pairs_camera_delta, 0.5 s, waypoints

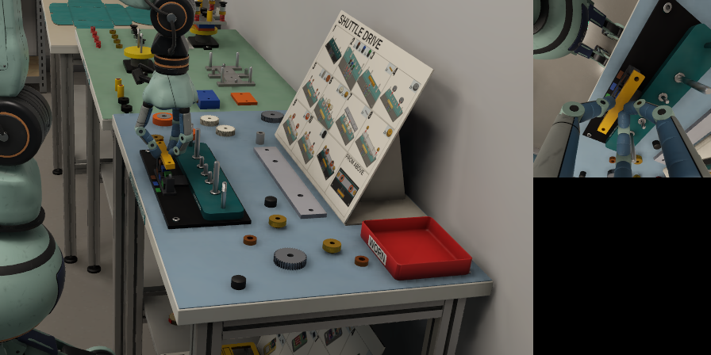R -176 -49 1478, -8 91 41, 96 -4 29, 10, tips 0 -19 146, 7 7 143, -7 7 144. Base. Camera 639, 8 -91 -40

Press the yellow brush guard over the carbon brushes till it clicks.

position x=+2 y=+5 z=+3 rotation rx=-0.4 ry=-1.2 rz=+3.9 grip=-10 thumb thumb_x=+0 thumb_y=+15 thumb_z=-7 index index_x=-11 index_y=-10 index_z=-8 middle middle_x=+11 middle_y=-10 middle_z=-9 | base forward=+0 left=+0 turn_left=+0.0
